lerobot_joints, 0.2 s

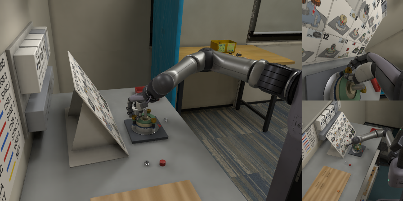R joints 111 85 65 108 -134 -92 98, 443 -462 74, 3 -13 -99, 26 -96 13, 15, tips 13 24 105, 20 52 105, 6 51 106, -8 34 55. Torso joints 662. Base. Camera 872 263 546, -51 -74 -43, -83 56 4
{"j1.pos": 110.8, "j2.pos": 85.1, "j3.pos": 64.7, "j4.pos": 108.3, "j5.pos": -133.8, "j6.pos": -92.1, "j7.pos": 98.4, "grip.pos": 19, "thumb_x.pos": 12.7, "thumb_y.pos": 23.8, "thumb_z.pos": 104.9, "index_x.pos": 20.4, "index_y.pos": 51.8, "index_z.pos": 105.4, "middle_x.pos": 5.6, "middle_y.pos": 51.0, "middle_z.pos": 106.1, "ring_x.pos": -8.2, "ring_y.pos": 34.0, "ring_z.pos": 55.3, "t1.pos": 662.1, "forward.pos": 0.0, "left.pos": 0.0, "turn_left.pos": 0.0}

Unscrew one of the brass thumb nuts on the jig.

{"j1.pos": 111.8, "j2.pos": 90.0, "j3.pos": 64.9, "j4.pos": 111.4, "j5.pos": -135.8, "j6.pos": -85.0, "j7.pos": 88.7, "grip.pos": 0, "thumb_x.pos": 13.7, "thumb_y.pos": 34.8, "thumb_z.pos": 101.9, "index_x.pos": 19.4, "index_y.pos": 48.8, "index_z.pos": 104.4, "middle_x.pos": 5.5, "middle_y.pos": 46.1, "middle_z.pos": 104.1, "ring_x.pos": -8.2, "ring_y.pos": 34.0, "ring_z.pos": 54.3, "t1.pos": 662.1, "forward.pos": 0.0, "left.pos": 0.0, "turn_left.pos": 0.0}
